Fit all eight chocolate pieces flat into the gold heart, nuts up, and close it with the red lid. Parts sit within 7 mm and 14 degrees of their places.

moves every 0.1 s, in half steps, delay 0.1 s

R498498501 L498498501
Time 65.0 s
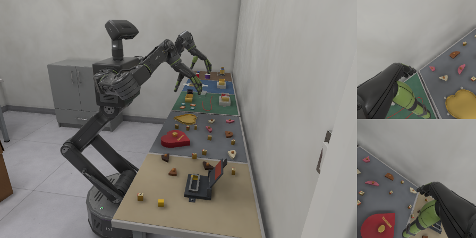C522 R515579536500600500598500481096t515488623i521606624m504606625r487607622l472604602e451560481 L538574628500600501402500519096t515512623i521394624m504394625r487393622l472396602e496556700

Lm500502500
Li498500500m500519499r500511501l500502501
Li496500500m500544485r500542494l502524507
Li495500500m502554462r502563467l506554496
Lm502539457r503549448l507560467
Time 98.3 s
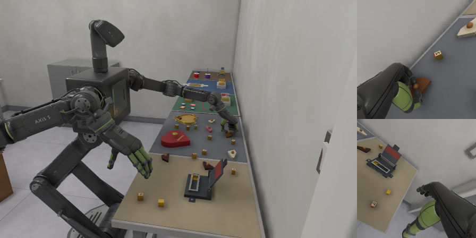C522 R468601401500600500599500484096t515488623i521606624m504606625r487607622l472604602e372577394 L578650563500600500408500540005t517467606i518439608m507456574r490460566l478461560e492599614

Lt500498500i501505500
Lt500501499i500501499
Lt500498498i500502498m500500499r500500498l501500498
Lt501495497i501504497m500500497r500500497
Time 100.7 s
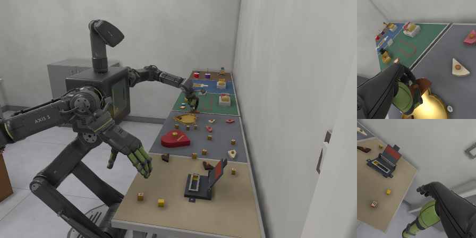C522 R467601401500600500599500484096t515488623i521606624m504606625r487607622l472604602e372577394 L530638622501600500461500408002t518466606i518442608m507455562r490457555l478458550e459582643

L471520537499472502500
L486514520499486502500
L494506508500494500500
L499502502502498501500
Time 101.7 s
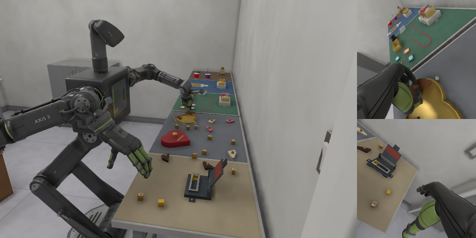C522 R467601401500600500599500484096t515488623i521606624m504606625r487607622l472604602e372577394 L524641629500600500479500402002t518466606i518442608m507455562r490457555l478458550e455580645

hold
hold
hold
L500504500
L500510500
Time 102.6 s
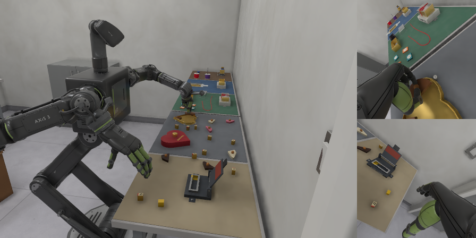C522 R467601401500600500599500484096t515488623i521606624m504606625r487607622l472604602e372577394 L525644629500600500478500402002t518466606i518442608m507455562r490457555l478458550e456581644

L503512504
L505510504
L503510504
L502508501
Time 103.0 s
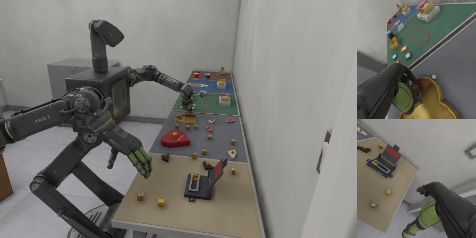C522 R467601401500600500599500484096t515488623i521606624m504606625r487607622l472604602e372577394 L525647630500600500479500402002t518466606i518442608m507455562r490457555l478458550e456582644

hold
hold
hold
hold
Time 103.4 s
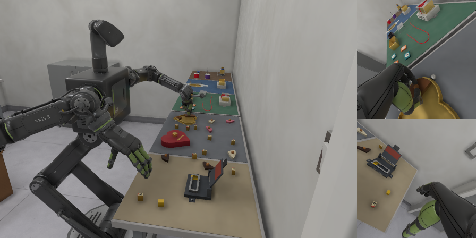C522 R467601401500600500599500484096t515488623i521606624m504606625r487607622l472604602e372577394 L525648630500600500479500402002t518466606i518442608m507455562r490457555l478458550e457583644

L500498500t501496499i501505497
Lt500499499i500502499
L500496500t500501500i500499500
L501494498t500504501i500497500
L501488498t500506501i500495499
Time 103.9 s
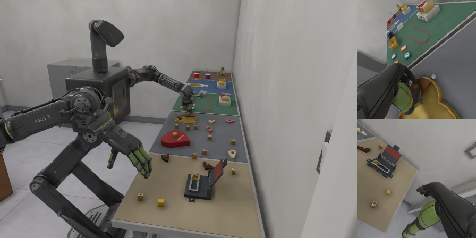C522 R467601401500600500599500483096t515488623i521606624m504606625r487607622l472604602e372577394 L525648630500600500479500402003t518466606i518441608m507455562r490457555l478458550e456582644

L503482495t499506500i499493499m500501505r500502504l501502504
L509472482500510500500t500502499i499495500m500501506r500501503l500501503
L515466461500520500500m499500507r500502506l501502505
L525472435500534500500t500499500m499500506l500501503e521506493
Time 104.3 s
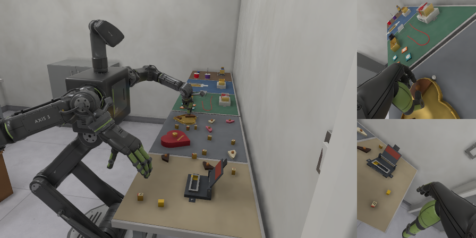C522 R467601401500600500599500483096t515488623i521606624m504606625r487607622l472604602e372577394 L526644628500600500476500403013t517473606i517434607m507456567r490458558l478460553e457582644

L535484410500546500500m500500505r500500502
L543492390500556500500m500500502r500500502l500500502
L546498380500562500500m500500502
L549498377498564499500r500500502
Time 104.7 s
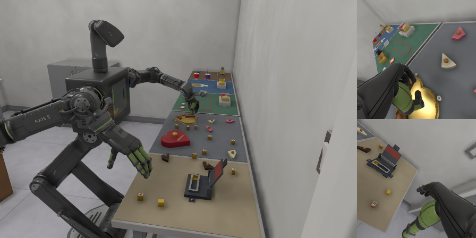C522 R467601401500600500599500483096t515488623i521606624m504606625r487607622l472604602e372577393 L533640610500600500446500416012t517472606i517434608m506456573r490459562l478461556e464586641

L549498377498564499500r500500502l501500502
L547500376498564499500e556524458
L547500376499564497500r500500502
L546498378501564498500r500501501
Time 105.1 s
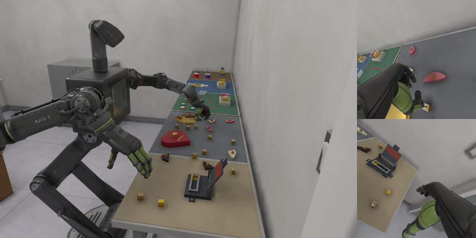C522 R467601401500600500599500483096t515488623i521606624m504606625r487607622l472604602e372577393 L543640583499600500413499451012t517472606i517434608m506456574r490459565l479461559e476593632

L546500378500564500500
L546498378498564499500
L546498378498564499500e552506439
L546498378498564499500
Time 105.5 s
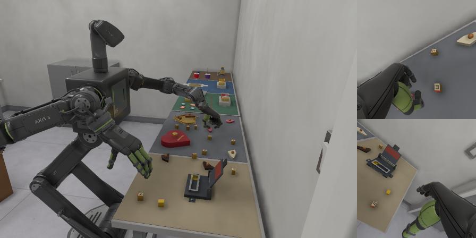C522 R468601401500600500599500484096t515488623i521606624m504606625r487607622l472604602e372577393 L554640555500600501400500498012t517472606i517434608m506456574r490460566l479461559e489597620

L548500379498564499500
L547502381498564499500
L546502382498562499500
L539510397496554498500
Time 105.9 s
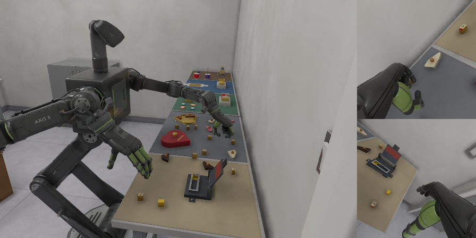C522 R468601401500600500599500483096t515488623i521606624m504606625r487607622l472604602e372577393 L564640528499600501411499545012t517472606i517434608m506456574r490460566l479461559e500598602

L532516416496544498500
L523518444498530499500
L513514469498518499500
L505506489498508499500
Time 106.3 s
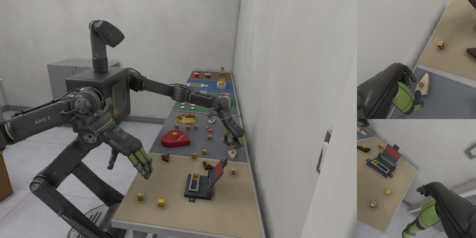C522 R468601401500600500599500483096t515488623i521606624m504606625r487607622l472604602e372577393 L572643509499600500431499572012t517472606i517434608m506456574r490460566l479461559e506598584

hold
hold
hold
hold
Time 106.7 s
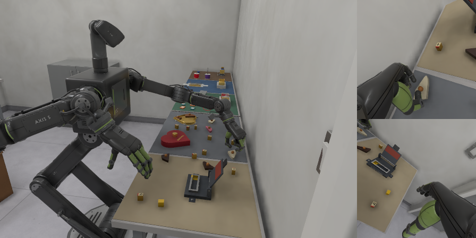C522 R468601401500600500599500484096t515488623i521606624m504606625r487607622l472604602e372577393 L572644507500600500434500575012t517472606i517434608m506456574r490460566l479461559e507598582

hold
L498498504
L497498505
hold
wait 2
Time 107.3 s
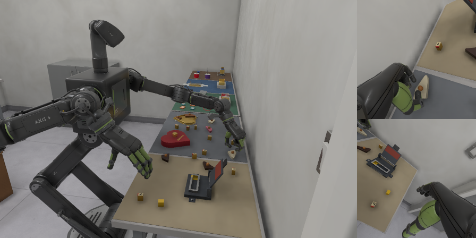C522 R468601401500600500599500484096t515488623i521606624m504606625r487607622l472604602e372577393 L572645508500600500434500575012t517472606i517434608m506456574r490460566l479461559e506599582

L499504502
L498512499
L498516499
L497514501
L499512502
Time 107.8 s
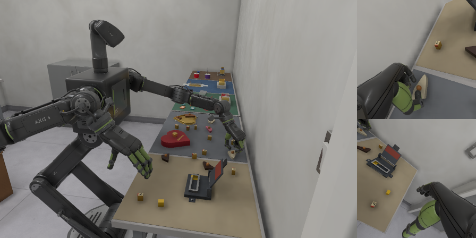C522 R468601401500600500599500484096t515488623i521606624m504606625r487607622l472604602e372577393 L572647507500600500434500575012t517472606i517434608m506456574r490460566l479461559e506600582

L499508502
hold
hold
hold
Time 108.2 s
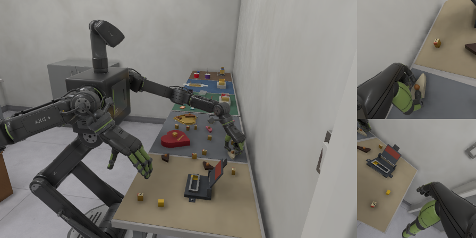C522 R468601401500600500599500484096t515488623i521606624m504606625r487607622l472604602e372577393 L572649507500600500434500575012t517472606i517434608m506456574r490460566l479461559e506601582

L499500502t500495500i500505500
hold
Li500505500
Li501505500
Lt500499500i501505500
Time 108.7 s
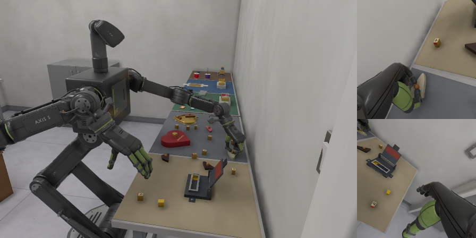C522 R468601401500600500599500484096t515488623i521606624m504606625r487607622l472604602e372577393 L572649507500600500434500575005t517467606i518439608m506456574r490460566l479461559e506601582

Lt500498500i501505500
Lt500501499i500501499
Lt500498498i500503497m500500499r500500499l500500499
Lt501495497i501505496m500500497r500500497l500500497
